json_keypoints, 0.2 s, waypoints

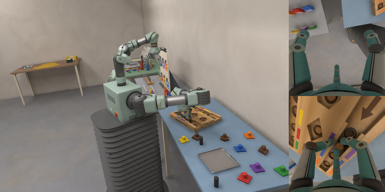R 461 -144 867, 35 -1 -94, -94 1 -35, 22, tips 0 -17 145, 18 8 146, -18 9 146. L 502 317 1215, 0 0 -100, 0 -100 0, 142, tips 0 82 147, 71 -41 147, -71 -41 147. Base. Camera -462 -1268 1648, 42 83 -37, 86 -49 -11
{"right": {"points": [418.7, -143.0, 979.7, 481.0, -143.9, 874.9, 441.4, -143.5, 859.9], "thumb": [0.0, -17.4, 145.2], "index": [18.0, 8.4, 146.0], "middle": [-18.3, 8.7, 145.7]}, "left": {"points": [502.5, 317.5, 1335.3, 502.2, 236.3, 1215.4, 502.2, 398.4, 1215.3], "thumb": [0.0, 82.0, 146.6], "index": [71.1, -41.1, 146.5], "middle": [-71.1, -41.0, 146.5]}, "base": [0.0, 0.0, 0.000]}

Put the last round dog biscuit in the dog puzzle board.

{"right": {"points": [419.0, -142.5, 979.3, 486.6, -144.1, 876.5, 435.0, -143.2, 857.3], "thumb": [0.0, -26.9, 146.4], "index": [23.1, 12.7, 146.2], "middle": [-22.4, 12.8, 146.8]}, "left": {"points": [502.6, 317.0, 1335.7, 502.5, 235.8, 1215.8, 502.5, 397.9, 1215.6]}}
